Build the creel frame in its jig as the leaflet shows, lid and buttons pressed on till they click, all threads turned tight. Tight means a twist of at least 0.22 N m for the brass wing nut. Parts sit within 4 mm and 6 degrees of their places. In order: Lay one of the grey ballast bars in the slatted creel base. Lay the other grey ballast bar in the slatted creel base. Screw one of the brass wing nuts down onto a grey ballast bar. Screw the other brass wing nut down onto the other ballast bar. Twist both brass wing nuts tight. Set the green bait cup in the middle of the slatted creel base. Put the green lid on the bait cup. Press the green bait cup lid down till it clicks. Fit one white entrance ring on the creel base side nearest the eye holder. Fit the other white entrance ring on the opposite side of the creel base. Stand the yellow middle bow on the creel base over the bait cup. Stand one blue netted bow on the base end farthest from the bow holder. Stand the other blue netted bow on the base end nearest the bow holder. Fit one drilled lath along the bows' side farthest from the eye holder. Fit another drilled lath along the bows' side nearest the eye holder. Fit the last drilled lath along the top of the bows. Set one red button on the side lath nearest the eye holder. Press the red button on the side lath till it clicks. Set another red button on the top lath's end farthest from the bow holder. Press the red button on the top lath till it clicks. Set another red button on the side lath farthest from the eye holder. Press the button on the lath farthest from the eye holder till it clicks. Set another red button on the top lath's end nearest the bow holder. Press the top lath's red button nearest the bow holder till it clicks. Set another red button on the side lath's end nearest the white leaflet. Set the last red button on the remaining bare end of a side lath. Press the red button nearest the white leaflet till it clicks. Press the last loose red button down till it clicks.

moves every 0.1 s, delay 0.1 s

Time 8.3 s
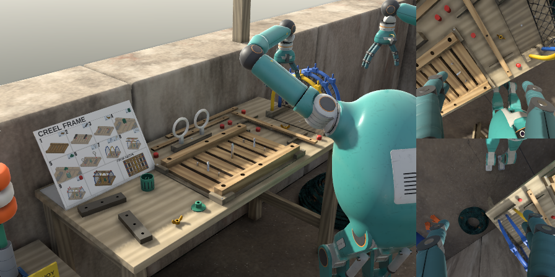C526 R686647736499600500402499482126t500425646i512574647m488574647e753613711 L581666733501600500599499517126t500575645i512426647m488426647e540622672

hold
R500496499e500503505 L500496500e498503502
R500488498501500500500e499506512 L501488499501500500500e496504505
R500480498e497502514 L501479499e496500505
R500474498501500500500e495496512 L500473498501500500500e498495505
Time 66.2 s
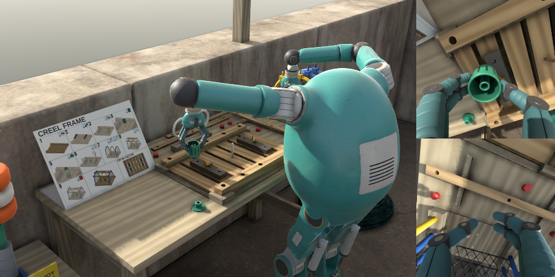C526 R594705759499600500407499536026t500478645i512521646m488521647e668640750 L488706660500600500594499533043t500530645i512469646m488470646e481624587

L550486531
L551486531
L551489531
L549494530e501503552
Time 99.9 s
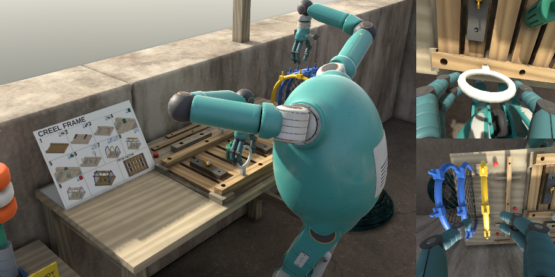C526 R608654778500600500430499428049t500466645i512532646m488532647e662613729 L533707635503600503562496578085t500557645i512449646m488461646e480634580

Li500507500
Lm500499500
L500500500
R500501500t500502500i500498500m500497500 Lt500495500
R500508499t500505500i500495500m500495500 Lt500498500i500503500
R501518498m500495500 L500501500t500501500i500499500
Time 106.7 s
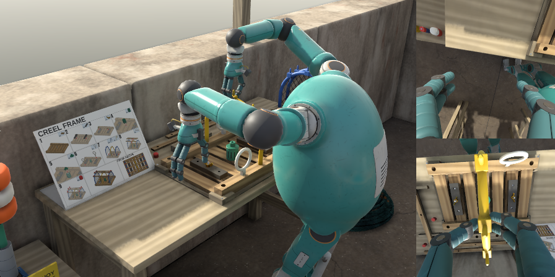C526 R524664682498600498430498428017t500481645i512515646m488515647e580610733 L487670555500600499562501579110t500565645i512437646m488437647e531613495

R500517500
R500518500
R500514500
R501508500
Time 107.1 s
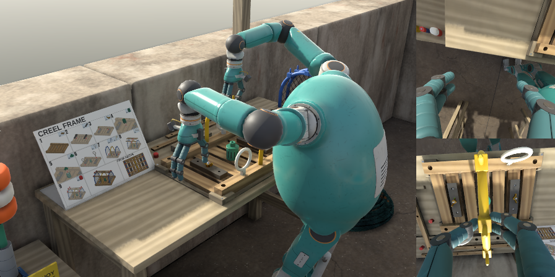C526 R524670682499600498430498428017t500481645i512515646m488515647e579612734 L487670555500600499562501579110t500565645i512437646m488437647e531613495

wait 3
R500501500t500508498i500494498m500494498
R500502500t500499500i500499500m500499500
R500501500t500498500i500502500m500501500
R500500500t500498500i500503500m500503500
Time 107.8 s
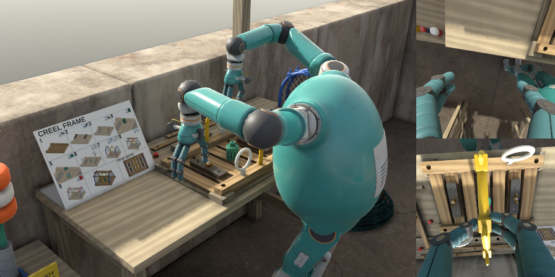C526 R524671682498600498430498428018t500480645i512515646m488515647e579613735 L487670555500600499562501579110t500565645i512437646m488437647e531613495

R500498500t500497500i500504500m500504500
R500494500t500492500i500509500m500511500e501493498
R500485500t500488500i500514500m500515500
R500476500t500491500
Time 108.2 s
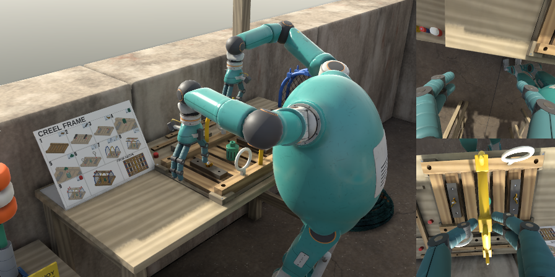C526 R524670682499600498430498428027t500476645i512520646m488520647e579612734 L487670555500600499562501579110t500565645i512437646m488437647e531613495

R501467502
R506464507
R519471522t500499500
R533484537i500501500
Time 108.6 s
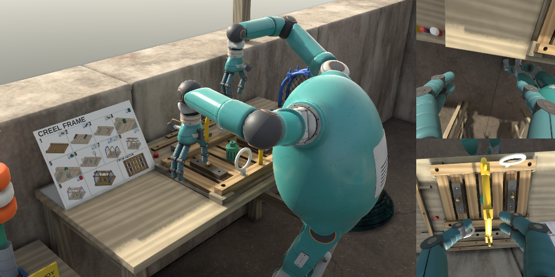C526 R525657683498600498430498428048t500467645i512532646m488532647e582607733 L487670555500600499562501579110t500565645i512437646m488437647e531613495

R541494545e555503520
R542498547e559504516
R542499547e561507512
R542499547
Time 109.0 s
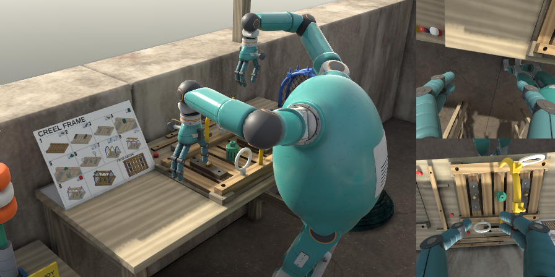C526 R542653701498600498430497428049t500467645i512532646m488533647e605608741 L487670555500600499562501579110t500565645i512437646m488437647e531613495

R542500547
R541500547
R541499547501500499500
R541499546
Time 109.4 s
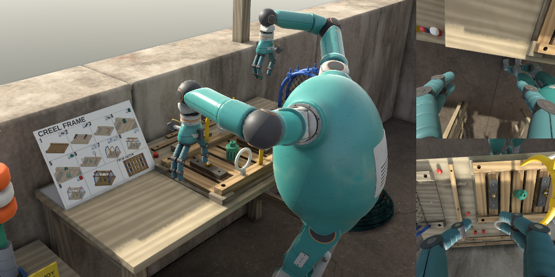C526 R560652722498600498430497428049t500467645i512532646m488533647e631612743 L487671555500600499562501579110t500565645i512437646m488437647e531613495

R541499546
R542499547
R542500547
R541500547e526506487
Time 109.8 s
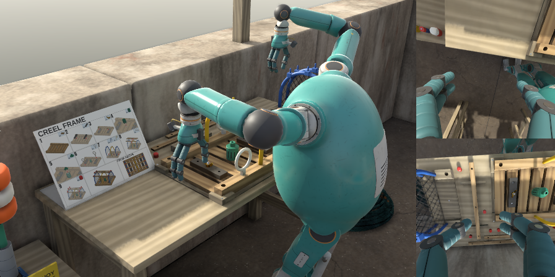C526 R579652743498600499430498429049t500467645i512532646m488533647e651615737 L487670555500600499562501579110t500565645i512437646m488437647e531612495

R541499547501500499500e520506490
R541499547
R541499546
R541501547
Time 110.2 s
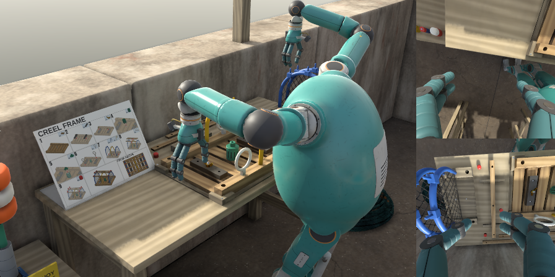C526 R597652764499600499430498429049t500467645i512532646m488533647e661617732 L487670555500600499562501579110t500565645i512437646m488437647e531612495

R541503547
R539507545
R529515533
R517521520
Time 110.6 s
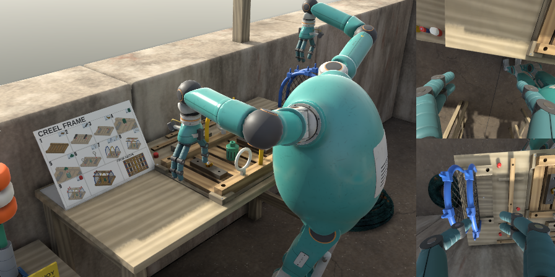C526 R615653784499600499430498429049t500467645i512532646m488533647e663617730 L487670555500600499562501579110t500565645i512437646m488437647e531612495

R507514510
R501505503
hold
hold
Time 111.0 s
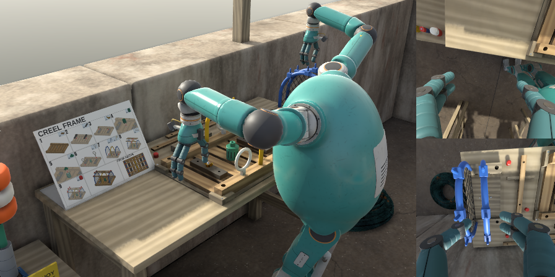C526 R620659789499600499430499428049t500467645i512532646m488533647e663617730 L487670555500600499562501579110t500565645i512437646m488437647e531612495

R498510501t500504500i500496500m500495500
R497521501t500505500
R498526501i500495500m500495500e502505500
R500526500t500505500i500495500m500494500
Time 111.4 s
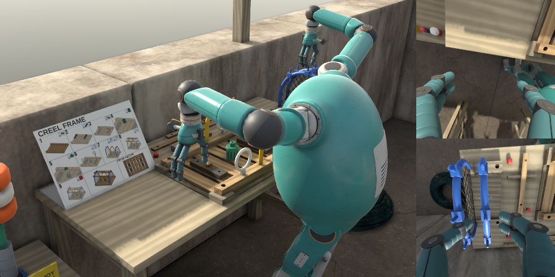C526 R619664790499600500430499428044t500469645i512530646m488530647e663617730 L487670555500600499562501579110t500565645i512437646m488437647e531612495

R500520500t500505500i500496500m500494500
R501513500i500496500m500494500
R500507500t500504500i500496500m500494500
Rt500504500i500496500m500494500
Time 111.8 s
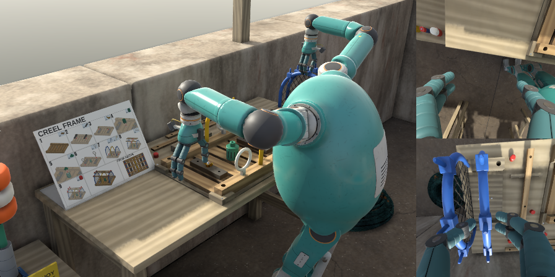C526 R619673790499600500430499429032t500475645i512525646m488523647e664618730 L487670555500600499562501579110t500565645i512437646m488437647e531613495

Rt500504500i500496500m500494500
Rt500504500i500496500m500494499
Rt500504500i500496500m500494499
Rt500499500i500496500m500499500
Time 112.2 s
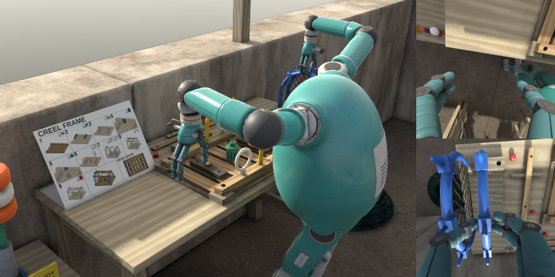C526 R619673790499600500430499429022t500479645i512520646m488517647e664618730 L487670555500600499562501579110t500565645i512437646m488437647e531613495

Rt500499500i500496500
Ri500496501
Ri500496501
Ri500495500
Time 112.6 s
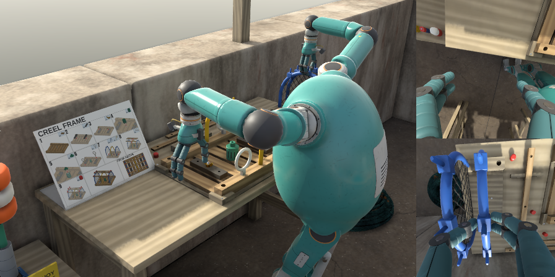C526 R619673790499600500430499429021t500478646i512516647m488516647e664618730 L487670555500600499562501579110t500565645i512437646m488437647e531613495

Rt500504499i500497499m500496499
Rt500511496i500494497m500492497
Rt500517494i500490495m500488496
Rt500517494i500489495m500488496
Ri500488495m500488495
hold
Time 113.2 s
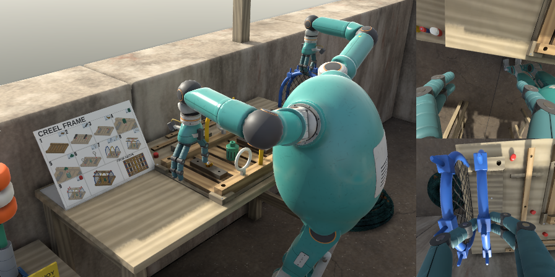C526 R619673790499600500430499429017t500481645i512514646m488514646e664618730 L487670555500600499562501579110t500565645i512437646m488437647e531613495

hold
R500486500
R499472500
R498464498
R495461495
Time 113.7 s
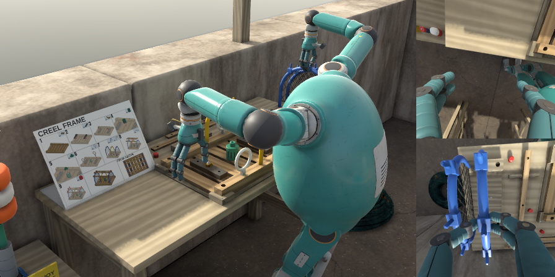C526 R619665790499600500430499428017t500481645i512514646m488514646e663618730 L487670555500600499562501579110t500565645i512437646m488437647e531613495

R485463484499500501500
R474468472498500502500
R467473465497500502500
R465476462496500503500
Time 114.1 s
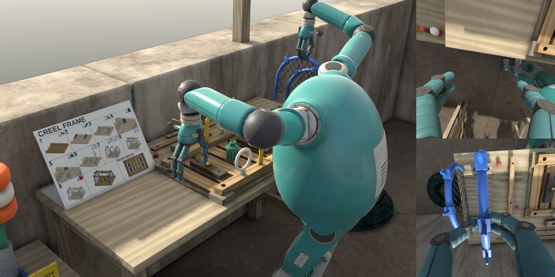C526 R611650781497600498430497429017t500481645i512514646m488514646e662617731 L487670555500600499562501579110t500565645i512437646m488437647e531613495

R464478461496500504500
R465479462496500504500
R465479462495500504500
R465478462495500504500
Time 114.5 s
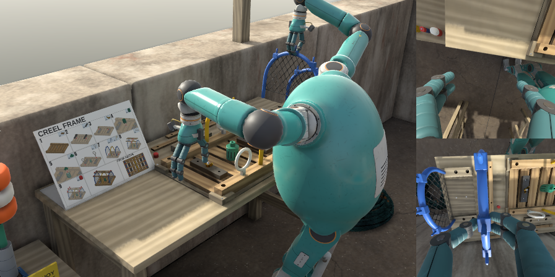C526 R596641764492599493430489429017t500481645i512514646m488514646e658616733 L487670555500600499562501579110t500565645i512437646m488437647e531613495

R465478462495500504500
R465479462495500504500
R465479462495500505500
R465478462496500505500
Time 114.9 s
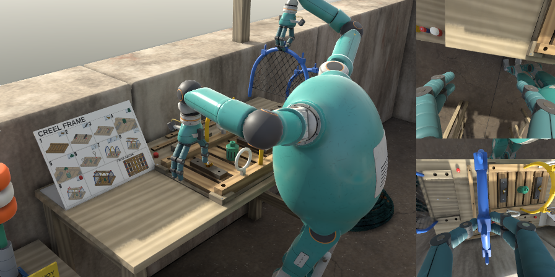C526 R580631747486598486431480430017t500481645i512514646m488514646e650614737 L487670555500600499562501579110t500565645i512437646m488437647e531613495

R465478461496500504500
R465479462496500503500e471489505
R464479462496500504500
R464478462497500504500
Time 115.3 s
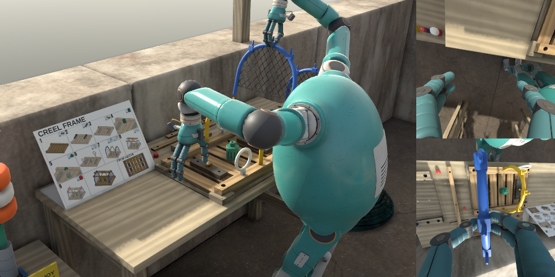C526 R564622730481596481433473431017t500481645i512514646m488514646e638610740 L487670555500600499562501579110t500565645i512437646m488437647e531613495

R465478462498500502500
R465478462498500501500
R465479461e458481492
R464479461e458480488
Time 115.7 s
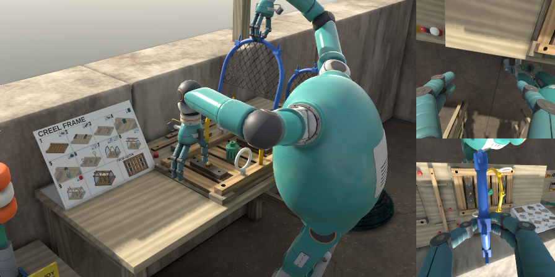C526 R549612712478595478433469432017t500481645i512514646m488514646e620604740 L487670555500600499562501579110t500565645i512437646m488437647e531613495

R464481460e458479485
R463487460
R463498460501500500500
R463509460
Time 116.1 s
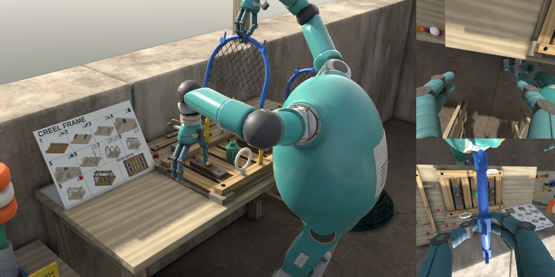C526 R533605695479595478433469432017t500481645i512514646m488514646e602595734 L487670555500600499562501579110t500565645i512437646m488437647e531613495

R464516460502500498500e463494481
R464519461504500497500e462491475
R464519461506500496500
R464520460506500495500
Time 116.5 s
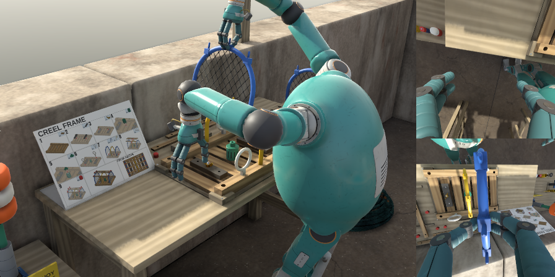C526 R517612677483597483432476431017t500481645i512514646m488514646e584592725 L487670555500600499562501579110t500565645i512437646m488437647e531613495

R464522460506500494500
R465523462506500495500
R468527464506500495500e465505459
R471532467505500496500e468508461
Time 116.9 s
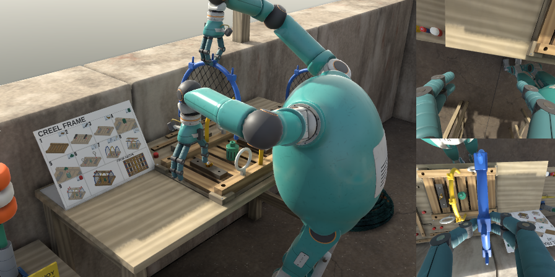C526 R501623660492599492431489429017t500481645i512514646m488514646e564591708 L487670555500600499562501579110t500565645i512437646m488437647e531613495

R473538470504500497500e472514467
R476544474503500497500e475518472
R479547477503500498500
R482547480502500499500
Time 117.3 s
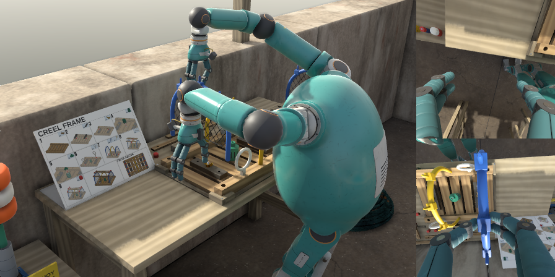C526 R490640648498600498430498429017t500481645i512514646m488514646e552597692 L487670555500600499562501579110t500565645i512437646m488437647e531613495

R489542487501500499500
R495533494
R498518498
hold
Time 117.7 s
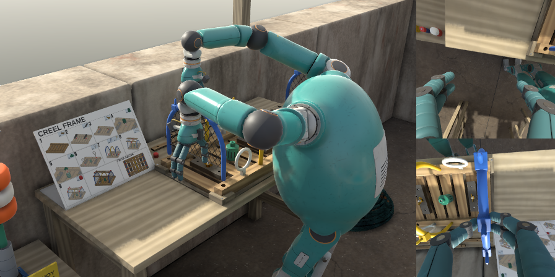C526 R485657643500600500430500429017t500480645i512514646m488514646e545606687 L487670555500600499562501579110t500565645i512437646m488437647e531613495

hold
hold
R501503499
R501506499499500499500
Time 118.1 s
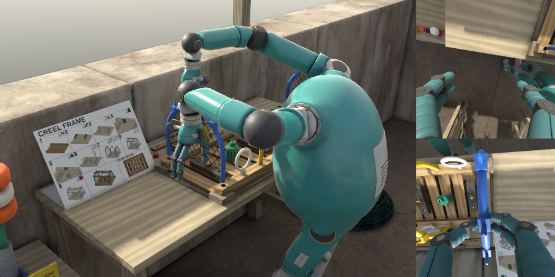C526 R485658642499600500430499429017t500480645i512514646m488514646e545607687 L487670555500600499562501579110t500565645i512437646m488437647e531613495

R501508499
R501509499e500501502
R500509500e500501501
R500508500e500502502
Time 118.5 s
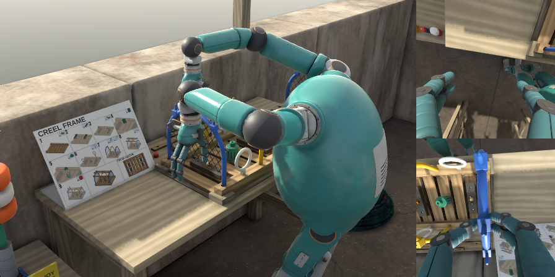C526 R486662642500600499430500429017t500480645i512514646m488514646e544609688 L487671555500600499562501579110t500565645i512437646m488437647e531613495

hold
R500502500
hold
hold
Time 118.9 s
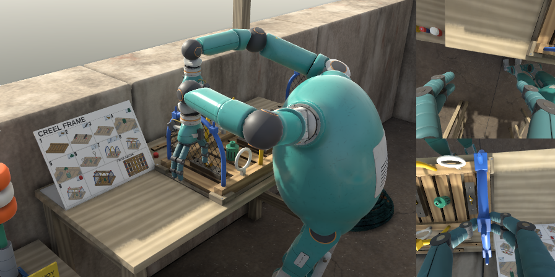C526 R486664642500600499430499429017t500480645i512514646m488514646e544609689 L487670555500600499562501579110t500565645i512437646m488437647e531613495

hold
hold
hold
R500508500
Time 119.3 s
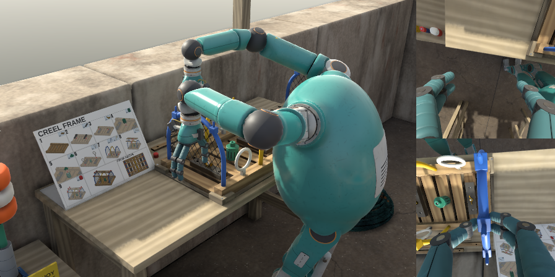C526 R486664642500600499430499429017t500480645i512514646m488514646e544609689 L487670555500600499562501579110t500565645i512437646m488437647e531613495

R500517500
R500518500
R500514501
R501508500
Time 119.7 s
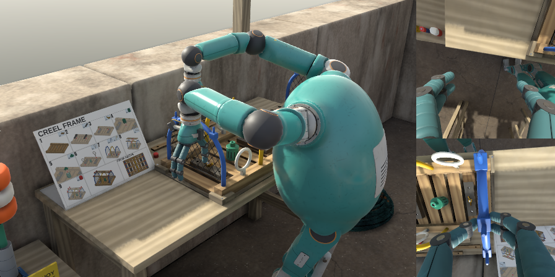C526 R485670642500600499430500429017t500480645i512514646m488514646e543612690 L487670555500600499562501579110t500565645i512437646m488437647e531613495

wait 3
R500501500t500508497i500493497m500494498
R500502500t500499500i500499500m500499500
R500501500t500498500i500501500m500501500
R500500500t500498500i500503500m500503500
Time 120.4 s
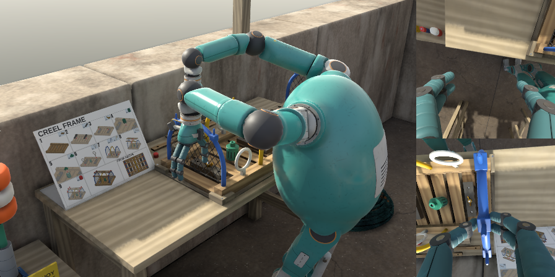C526 R486671642500600499430499429018t500479645i512514646m488515646e543613690 L487670555500600499562501579110t500565645i512437646m488437647e531613495

R500498500t500497500i500504500m500504500
R500494500t500493500i500511500m500510500
R500485500t500488500i500516500m500515500
R500476500t500491500i500513500m500513500
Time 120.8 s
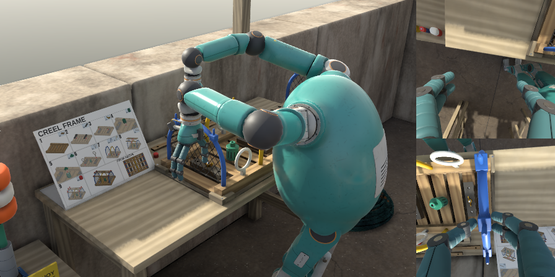C526 R486670642500600499430500429027t500475645i512519647m488519646e543613690 L487670555500600499562501579110t500565645i512437646m488437647e531613495

R502467502t500495500e506483496
R506463507e510480501
R520471522e517482524
R534485538e526486547
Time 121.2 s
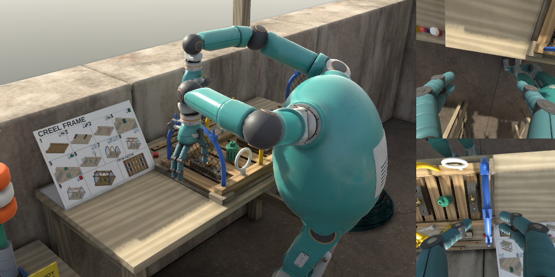C526 R487657643500600499430499429048t500467645i512532647m488532646e546606689 L487670555500600499562501579110t500565645i512437646m488437647e531613495

R541495547e532493556
R543497548e538495554
R544499546e541497549
R544500546e543500545
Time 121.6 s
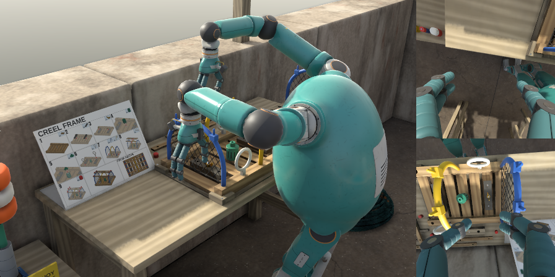C526 R503652662499600499430499429049t500467645i512532647m488532646e560602711 L487670555500600499562501579110t500565645i512437646m488437647e531613495

R543500547e546502541
R543500547e549504537
R543499547e552504532
R543499547
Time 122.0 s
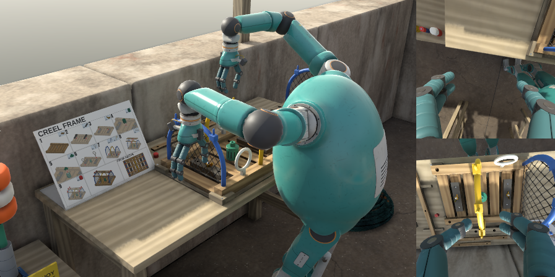C526 R522652682499600499430499429049t500467645i512532647m488532646e580602730 L487670555500600499562501579110t500565645i512437646m488437647e531613495

R543499546
R542499546
R543500547
R542500547
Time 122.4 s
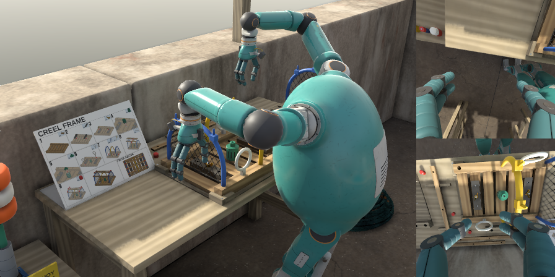C526 R542652703499600499430499429049t500467645i512532647m488532646e605606741 L487670555500600499562501579110t500565645i512437646m488437647e531613495

R542499546
R543499546
R543499547
R542500547
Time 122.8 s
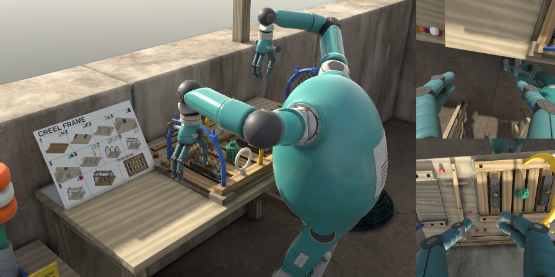C526 R560652724499600499430499429049t500467645i512532647m488532646e631611742 L487670555500600499562501579110t500565645i512437646m488437647e531613495

R542500547
R543499546500499500500
R543499546
R543500547500500499500e526507488
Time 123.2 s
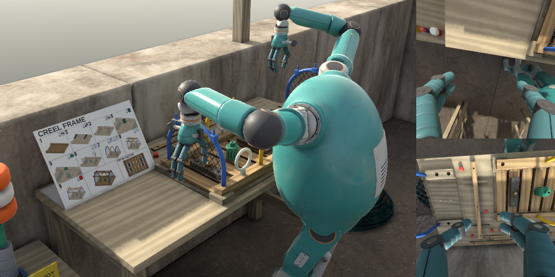C526 R579652744499600499430499428049t500467645i512532647m488532646e651615737 L487670555500600499562501579110t500565645i512437646m488437647e531613495

R542500546e519507491
R541499546e515505492
R542499547e511503493
R543500547e507502496
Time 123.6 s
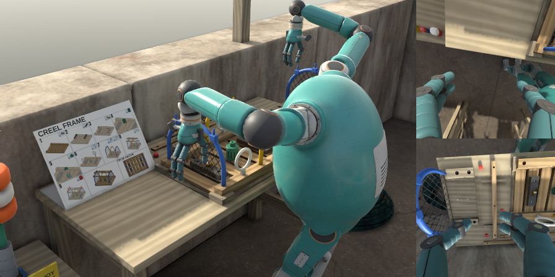C526 R598652765499600498430498428049t500467645i512532647m488532646e660618732 L487670555500600499562501579110t500565645i512437646m488437647e531613495

R542499547
R541499547
R541504547
R539507545
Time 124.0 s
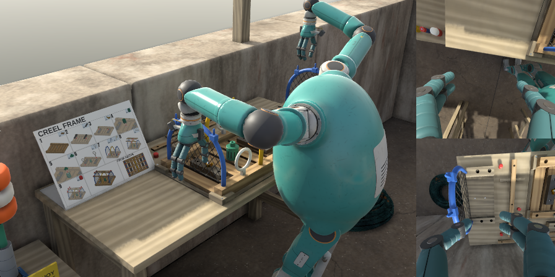C526 R617651786499600498430498428049t500467645i512532647m488532646e662618732 L487670555500600499562501579110t500565645i512437646m488437647e531612495

R529515534
R518521521
R508514510
R501504503
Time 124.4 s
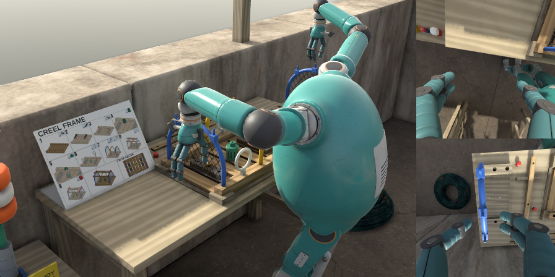C526 R631658800500600498430499428049t500466645i512532647m488532646e658617734 L487670555500600499562501579110t500565645i512437646m488437647e531613495

hold
hold
hold
hold
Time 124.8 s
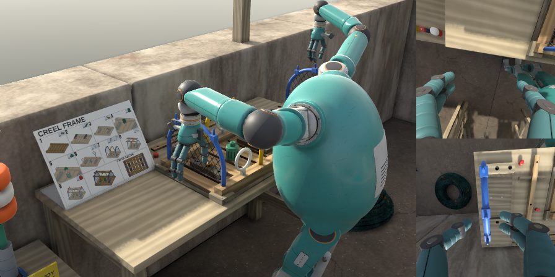C526 R631659801500600499430499428049t500466645i512532647m488532646e658617734 L487670555500600499562501579110t500565645i512437646m488437647e531612495

R498511501t500505500i500495500m500495500
R497522501500500501500
R499527500t500505500i500495500m500495500
R500526500t500505500i500495500m500495500
